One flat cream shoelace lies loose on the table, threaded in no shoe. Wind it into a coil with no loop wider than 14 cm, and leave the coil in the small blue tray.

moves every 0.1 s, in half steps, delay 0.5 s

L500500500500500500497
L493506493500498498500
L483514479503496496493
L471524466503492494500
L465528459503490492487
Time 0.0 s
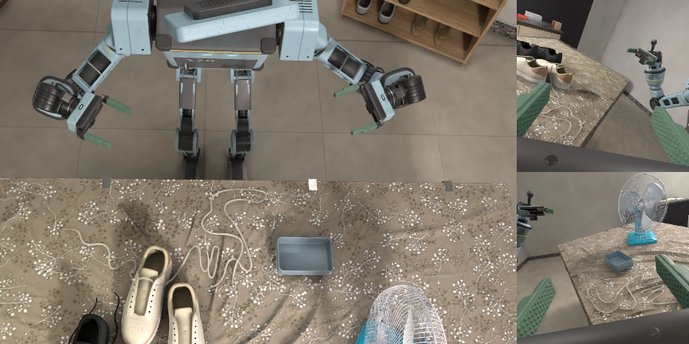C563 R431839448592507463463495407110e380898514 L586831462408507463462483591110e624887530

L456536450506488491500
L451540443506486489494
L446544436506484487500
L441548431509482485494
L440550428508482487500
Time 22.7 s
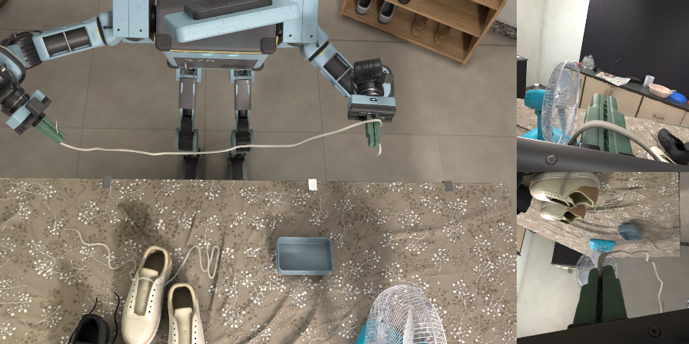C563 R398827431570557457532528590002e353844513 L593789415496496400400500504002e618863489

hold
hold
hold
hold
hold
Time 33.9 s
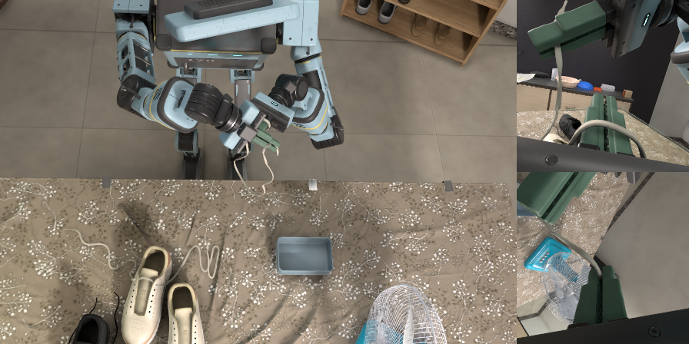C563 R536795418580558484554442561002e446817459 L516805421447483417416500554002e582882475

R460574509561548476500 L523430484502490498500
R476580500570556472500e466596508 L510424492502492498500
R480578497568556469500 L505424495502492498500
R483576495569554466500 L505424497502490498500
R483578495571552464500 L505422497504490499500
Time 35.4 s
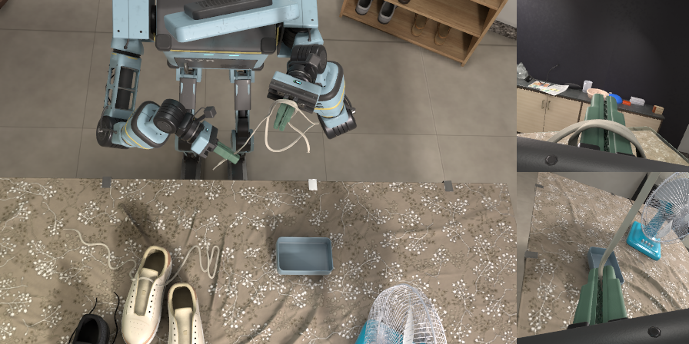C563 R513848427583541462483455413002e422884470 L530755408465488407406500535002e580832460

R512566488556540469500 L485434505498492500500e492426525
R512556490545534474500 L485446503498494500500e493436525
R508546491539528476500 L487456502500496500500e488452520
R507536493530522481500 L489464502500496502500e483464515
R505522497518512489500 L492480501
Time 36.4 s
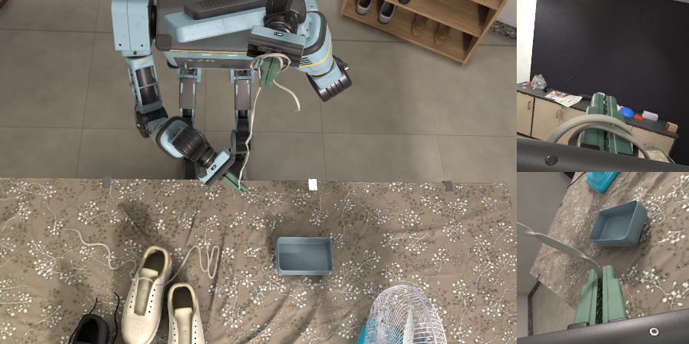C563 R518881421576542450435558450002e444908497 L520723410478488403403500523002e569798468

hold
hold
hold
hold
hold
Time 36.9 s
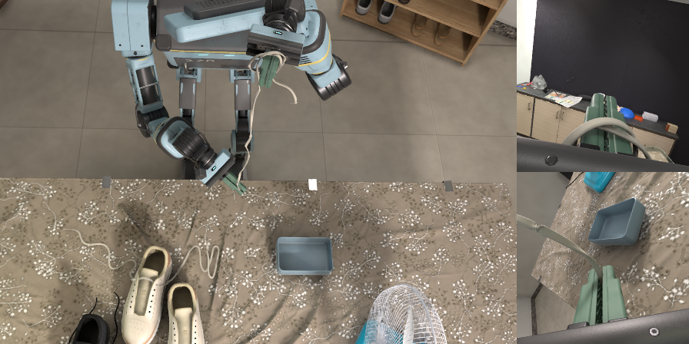C563 R518881421576543451435558451002e444908496 L521723411478488403403500523002e569798468

R500500500500500500540
R500500500500500500540
R500500500500500500540
R500500500500500500540
R500500500500500500540
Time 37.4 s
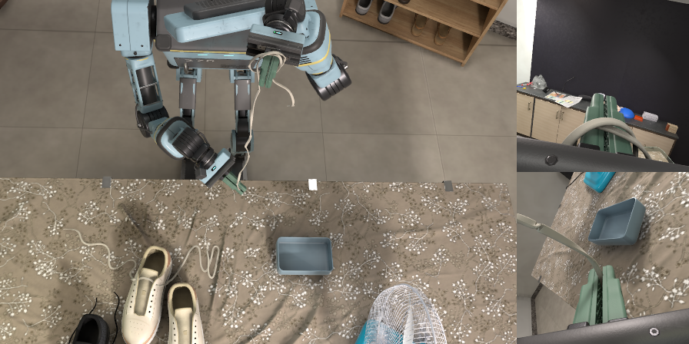C563 R518881421576543451435558451002e444908496 L521723410478488403403500523002e569798468

R500500500500500500534
hold
hold
hold
hold
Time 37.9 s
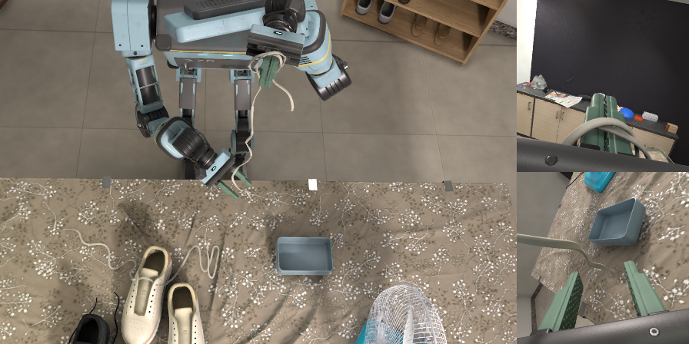C563 R518881421576543451435558451053e444908496 L521723410478488403403500523002e569798468

hold
hold
hold
hold
hold
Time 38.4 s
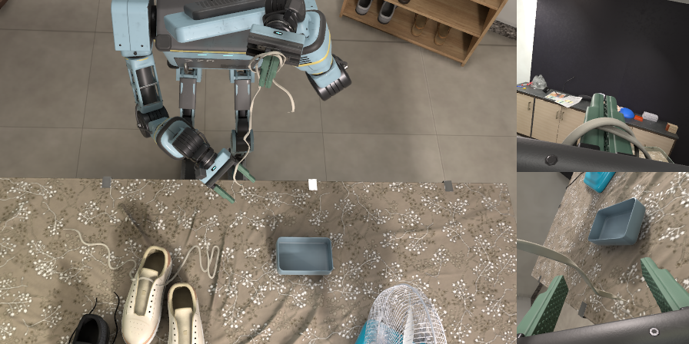C563 R518881421576543451435558451080e444908496 L521723410478488403403500523002e569798468

hold
hold
R499492492
R501486484500500500460
R500488488500500500460
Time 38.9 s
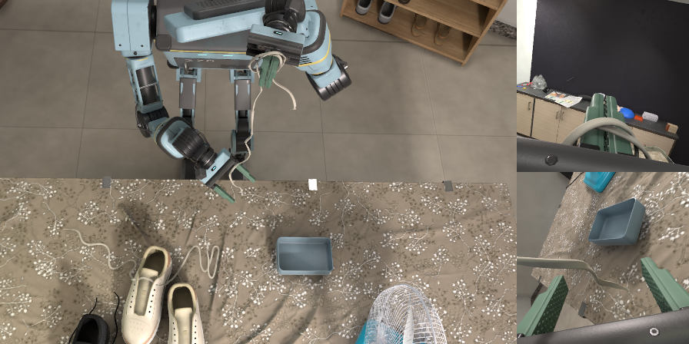C563 R518881421576543451435558451080e444908496 L521723410478488403403500523002e569798468

R501496496500500500460
R500500500500502500460
R500500500500502500460
R500500500500500500460
hold
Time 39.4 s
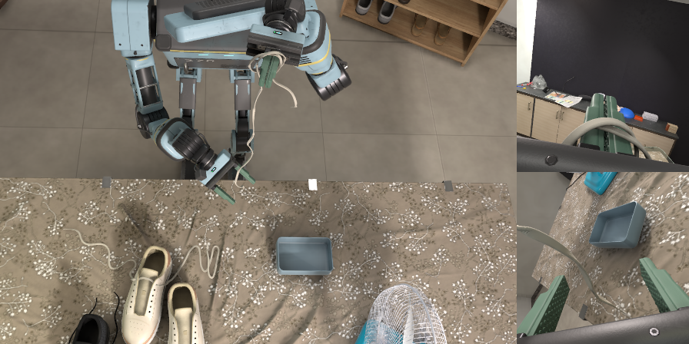C563 R518879419576543451435558450063e445907494 L521723410478488403403500523002e569798468

hold
hold
hold
hold
hold
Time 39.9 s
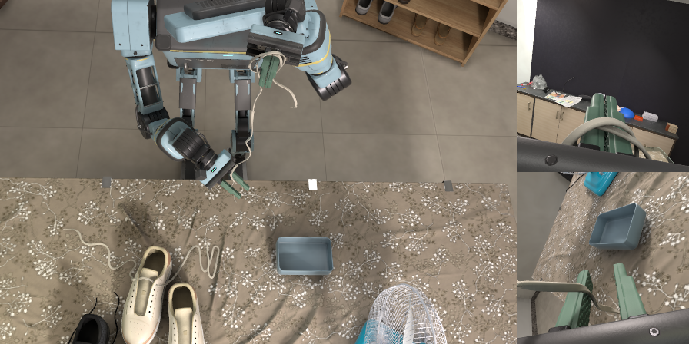C563 R518879419576543450435558451010e445907494 L521723410478488403403500523002e569798468

hold
hold
hold
hold
hold
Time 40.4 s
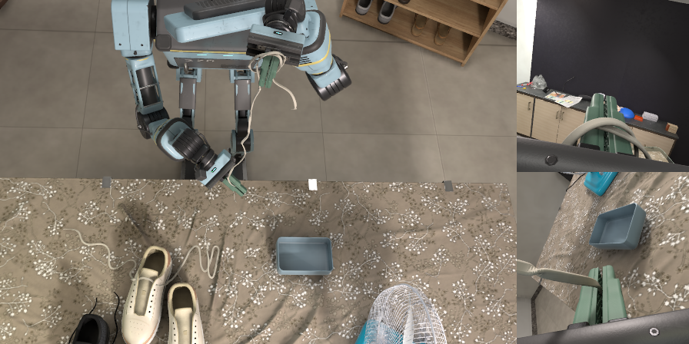C563 R518879419576543450435558451002e445907494 L521723410478488403403500523002e569798468

hold
hold
hold
hold
hold
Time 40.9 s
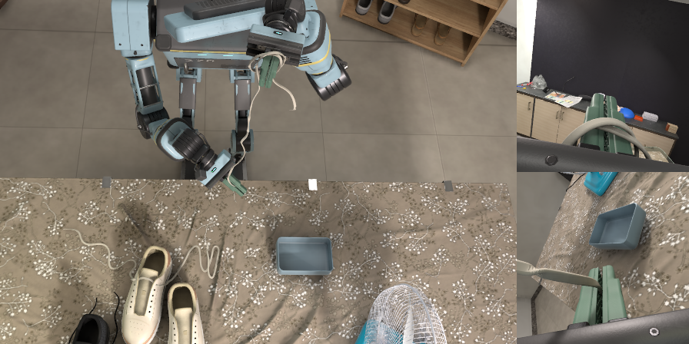C563 R518879419576543450435558451002e445907494 L521723410478488403403500523002e569798468

hold
hold
hold
hold
hold
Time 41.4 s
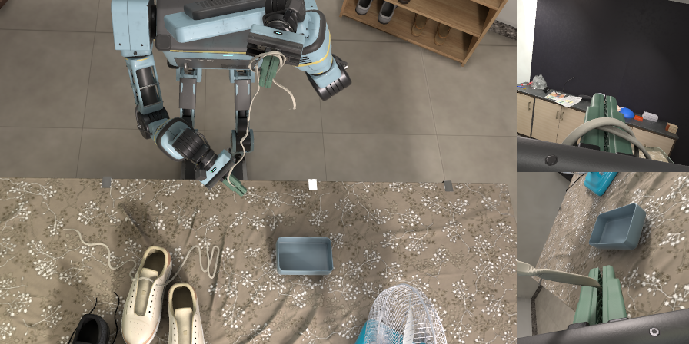C563 R518879419576543450435558451002e445907494 L521723410478488403403500523002e569798468

hold
hold
hold
hold
hold
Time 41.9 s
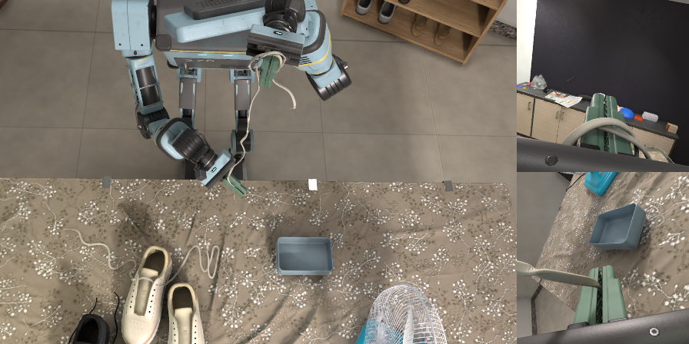C563 R518879419576543450435558451002e445907494 L521723410478488403403500523002e569798468

hold
hold
hold
hold
hold
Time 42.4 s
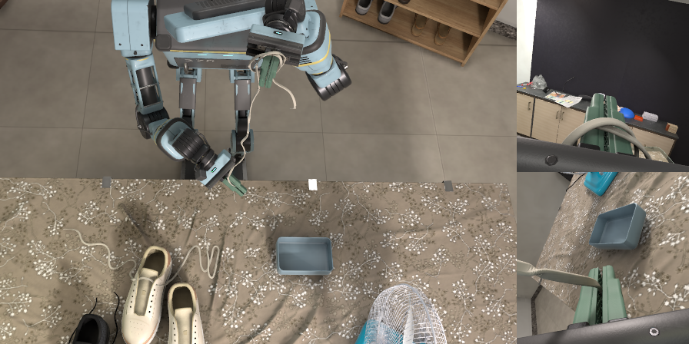C563 R518879419576543450435558451002e445907494 L521723410478488403403500523002e569798468

R500490498488494508500 L500510502
R501480494474488518500 L501522506500502498500
R501470492463482524500 L505532509500504498500
R502464490456478529500 L504536511498504500500
R502458490449472536500 L504544513498504500500
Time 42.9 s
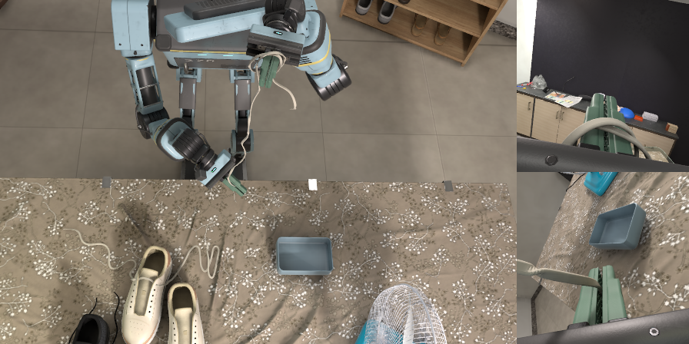C563 R518879419576543450435558451002e445907494 L521723410478488403403500523002e569798468

R502454490442468542500 L506550513500506500500
R500450488437466546500 L507554516500506500500
R502446488435466547500 L507556516500506502500
R500444486434464549500 L507558516500506502500
R500444486434464551500e470428450 L507558518500506500500
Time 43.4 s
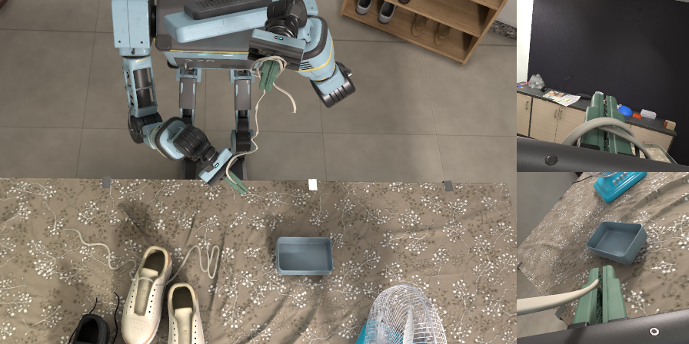C563 R519871417574543449437520425002e437900484 L521731413475487404403501525002e574805465

R500444488434464551500 L509558518500506500500
R502444490434462549500 L509558516500506500500
R500442488436462550500 L509560516500506500500
R500438488436460552500 L507564518500508500500
R504428489439454548500 L507574518498508500500
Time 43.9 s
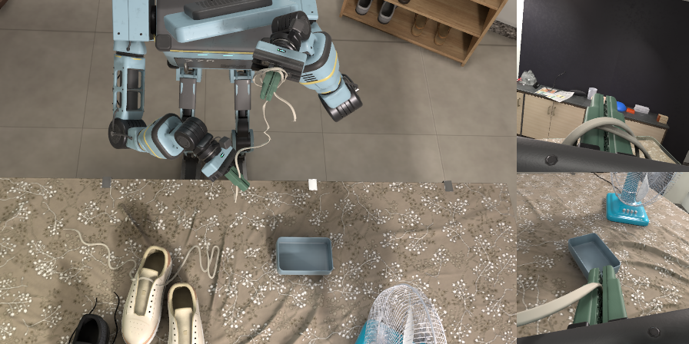C563 R519856413572544446471449419002e427882468 L523746417470486406405500531002e582819463

R508416491441448544500 L509586518498510500500
R511406494442442541500 L509598520498510502500
R513398494442440539500e513410486 L509604520500510502500
R513396496443440535500e524416490 L509606520500512500500
R514398499446440531500e531418495 L507602519498512500500
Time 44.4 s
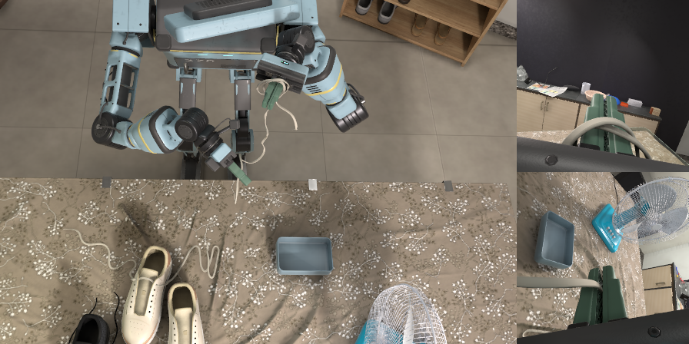C563 R520840410572544446528411463002e420860459 L526763422464485408407500536002e591834464

R525406498455444526500e551416499 L491592517498512502500
R542410501467450525500e580408506 L472578511500512502500
R560430519482460523500e595406515 L450560493500512500500
R574446540495472519500 L434540474500512500500
R543472556500486512500 L460520452
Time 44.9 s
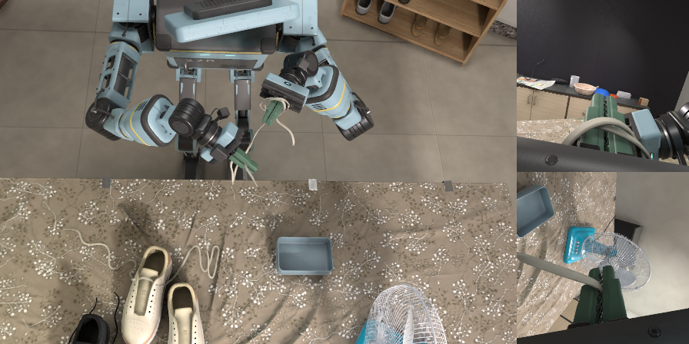C563 R522816409580546462557422526002e423840456 L528788427456484412411500545002e600854471

R489494571 L505504436
R439514570 L548494433500498500500
R415530564504502499500 L572486440500496500500
R421552547522516492500 L567482455500494500500
R438574528544538483500 L548478470500494498500
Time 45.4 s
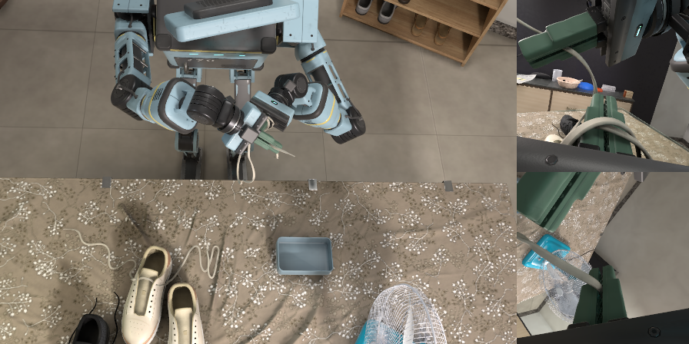C563 R537796417580557484554442562002e444814459 L517805423447483417416500554002e597872476

R457586511557552476500 L526478480502494498500
R473588501562556472500 L510482490
R484586499564556469500 L503484494500496500500
R486584498565556467500e469588515 L503484494500496500500e498484489
R485582495565554465500 L501482494500496500500
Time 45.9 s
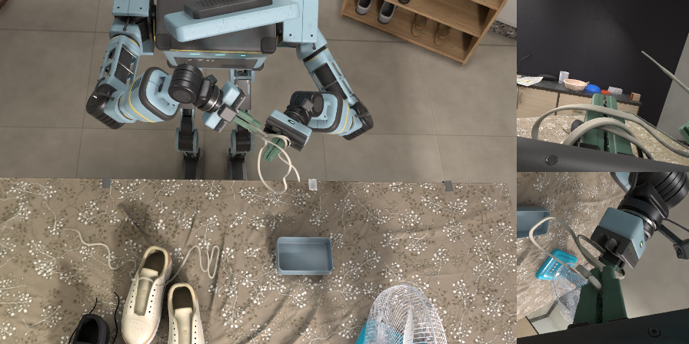C563 R520806431582555481557431544002e421829456 L531801409450483415414500551002e605868479

R485582495565552463500 L501482496502496500500
R489582494566552461500 L496482499502496500500
R494584491568550461500 L492482501500496498500
R500584486567548463500 L487482504500496498500
R507586483567546463500 L483484505500494500500
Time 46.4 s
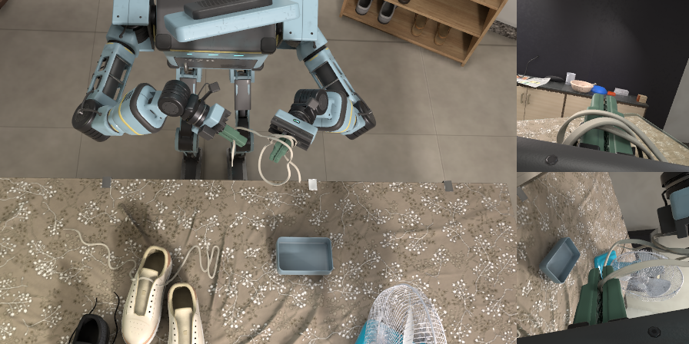C563 R515829431583546468537412470002e410852459 L533796407453484413412500548002e604864477

R511586484569546464500 L478484508
R511586482570546462500 L476482510500496500500
R513586482568548461500 L476482510500494500500
R513586482566548461500 L476482508500494500500
R513580484562544460500e557578567 L476484508500496500500
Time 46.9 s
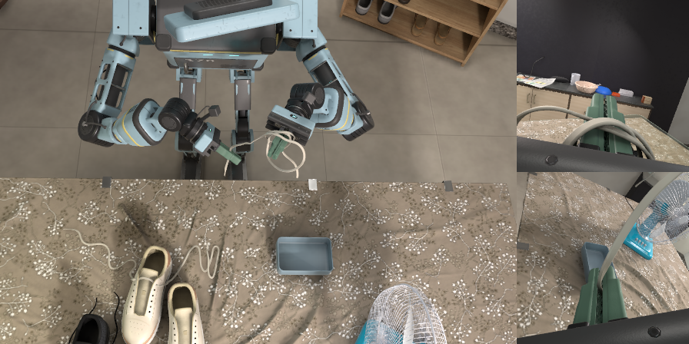C563 R514851428581540457484445418002e411876468 L530791408456485411410500544002e600860473

R513578484558542461500 L478484508500496500500
R510568488549538466500 L481486507500496500500
R508560489544532469500 L483488503
R506548491535526474500 L485490503500498500500
R505536493526520480500 L489492502
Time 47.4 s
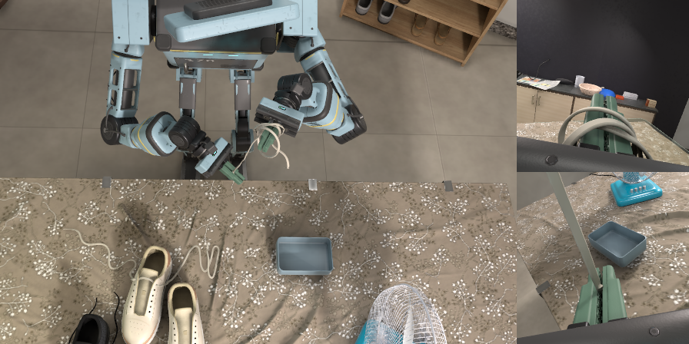C563 R517874423576541449440514421002e424899483 L524787410460485410408500540002e593856468

R505524495516514489500 L494494501500498500500
R502510498507506495500
L500500500
hold
hold
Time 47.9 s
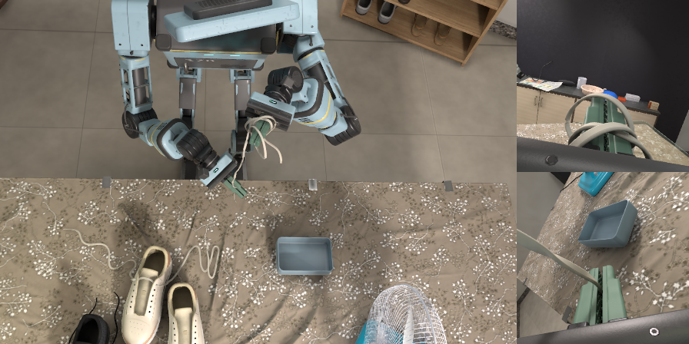C563 R519889420572542444431555453002e435909497 L519784411462485409407500538002e589853465

hold
hold
hold
hold
hold
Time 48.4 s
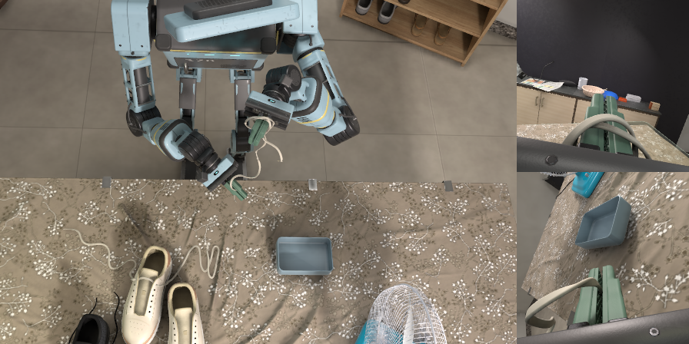C563 R519891420571542444431558457002e436910498 L519784411463485408407500537002e588852464

hold
hold
hold
hold
hold
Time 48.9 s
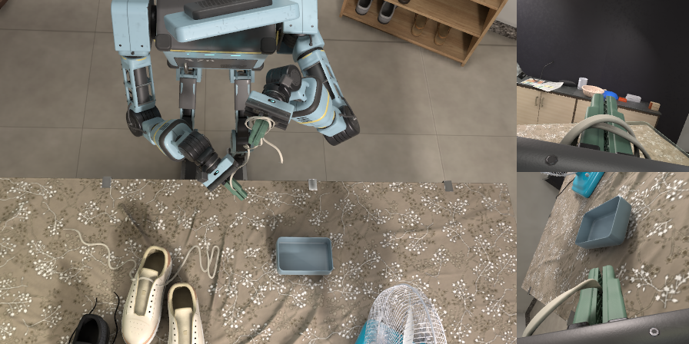C563 R519891420571542444431558456002e436910498 L519784411463485408407500537002e588852465

hold
hold
hold
hold
hold
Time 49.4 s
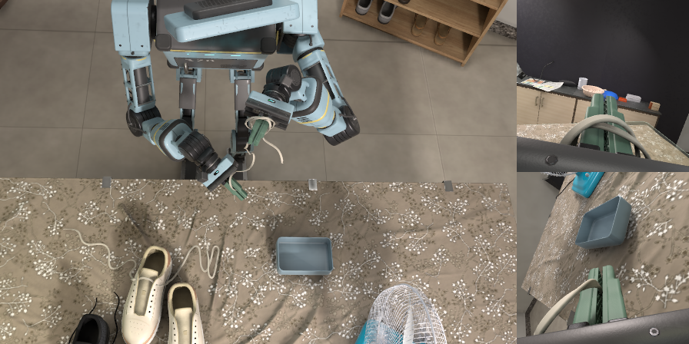C563 R519891420571542444431558456002e436910498 L519784411463485408407500537002e588852465

hold
hold
hold
hold
hold
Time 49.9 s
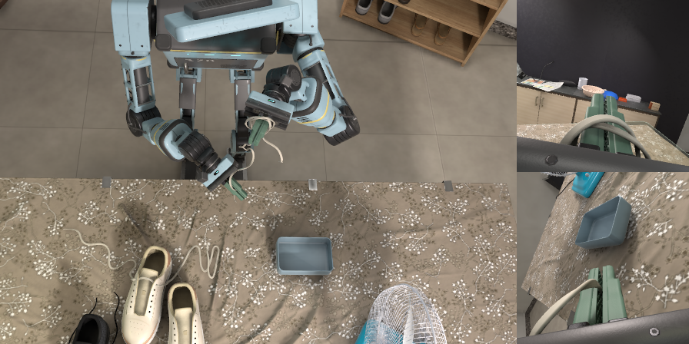C563 R519891420571542444431558456002e436910498 L519784411463485408407500537002e588852465

hold
hold
hold
hold
hold
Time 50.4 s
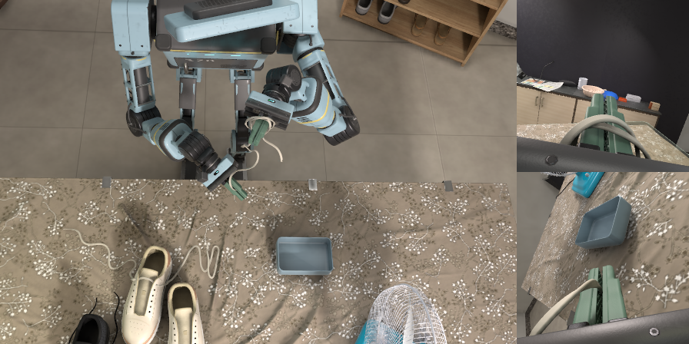C563 R519891420571542444431558456002e436910498 L519784411463485408407500537002e588852465

hold
hold
hold
hold
hold
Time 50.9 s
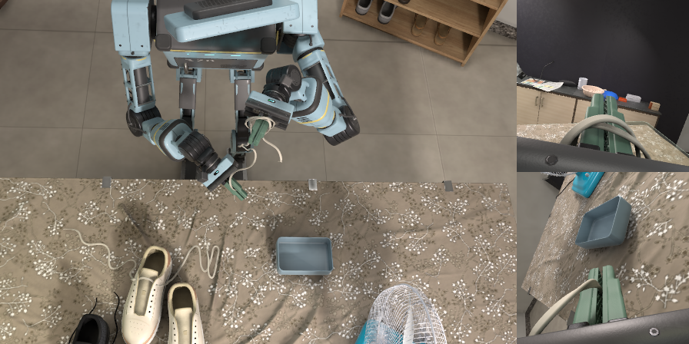C563 R519891420571542444431558456002e436910498 L519784411463485408407500537002e588852465

hold
hold
hold
hold
hold
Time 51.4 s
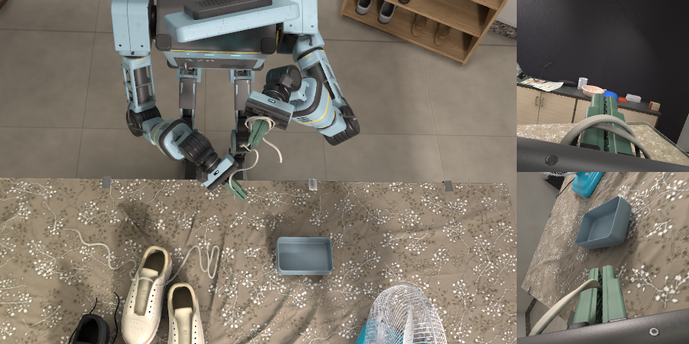C563 R519891420571542444431558456002e436910498 L519784411463485408407500537002e588852465

hold
hold
hold
hold
hold
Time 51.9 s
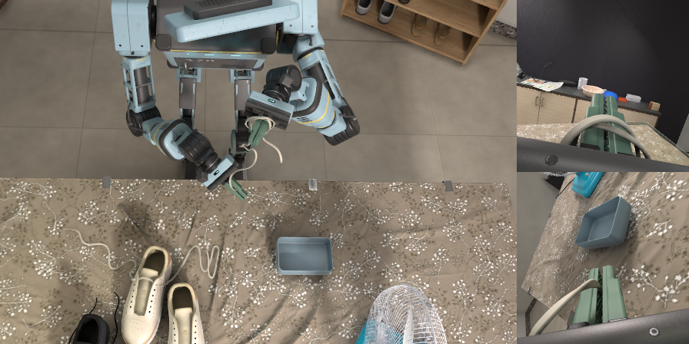C563 R519891420571542444431558456002e436910498 L519784411463485408407500537002e588852465

hold
hold
hold
hold
R501484496490494510500 L501504504
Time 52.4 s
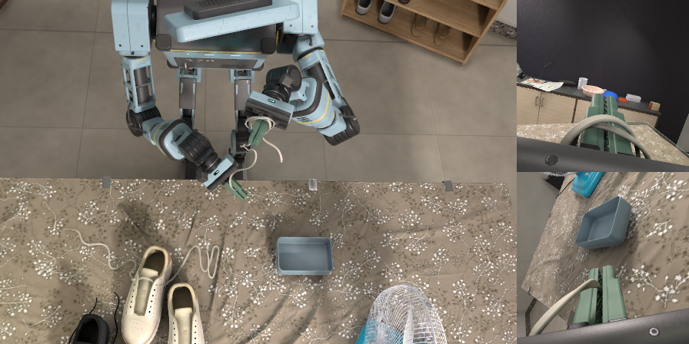C563 R519891420571542444431558456002e436910498 L519784411463485408407500537002e588852465

R501466494476488520500 L505506509500502500500
R500452490467482527500 L508508512
R500446488462478532500 L510510514498502502500
R499432486454474541500 L511512518498502502500
R499424484447472547500 L513514521498504500500
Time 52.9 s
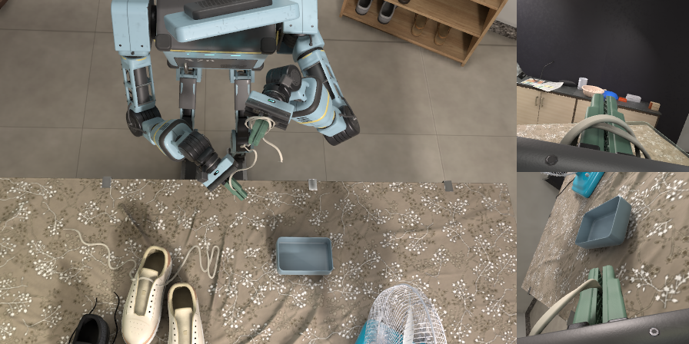C563 R519891420571542444431558456002e436910498 L519784411463485408407500537002e588852465

R499418482442468551500 L513514521500504500500
R499416482442466553500 L515514521500504502500
R497412481442466553500 L513516521e525514517
R497412483442466553500 L513516521498504500500
R501412484447464549500 L513516521498504500500
